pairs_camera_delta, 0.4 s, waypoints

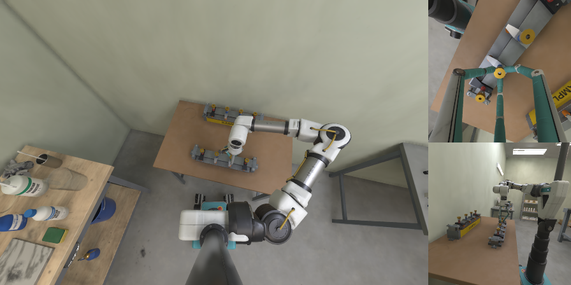R 110 91 977, 0 41 91, 14 -90 41, 20, tips 0 -16 199, 14 9 199, -13 9 198. Base. Camera 1032, 0 -41 -91

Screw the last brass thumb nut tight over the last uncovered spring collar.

position x=-1 y=+0 z=-1 rotation rx=+0.4 ry=+26.2 rz=+57.7 grip=-2 thumb thumb_x=+0 thumb_y=+26 thumb_z=-11 index index_x=-32 index_y=-21 index_z=-17 middle middle_x=+30 middle_y=-21 middle_z=-16 | base forward=+0 left=+0 turn_left=+0.0
